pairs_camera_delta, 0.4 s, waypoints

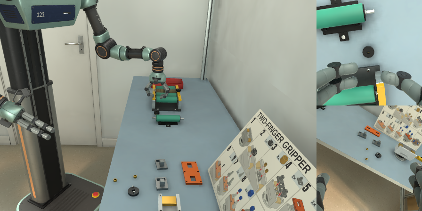R -347 80 787, 81 51 30, 36 -2 -93, 126, tips 0 -75 146, 12 74 147, -12 74 147. L -7 -43 1350, -3 91 40, -98 -10 15, 32, tips 0 25 130, 12 -24 131, -12 -24 131. Base. Camera 1406, 3 -91 -41

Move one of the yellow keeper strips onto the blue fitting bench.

R: position x=+0 y=-1 z=+0 rotation rx=+0.0 ry=+0.0 rz=+0.1 | L: position x=-5 y=-31 z=+36 rotation rx=-1.4 ry=+40.2 rz=+18.2 grip=-1 thumb thumb_x=+0 thumb_y=+0 thumb_z=+0 index index_x=+0 index_y=+0 index_z=+0 middle middle_x=+0 middle_y=-1 middle_z=+0 | base forward=+0 left=+0 turn_left=+0.0
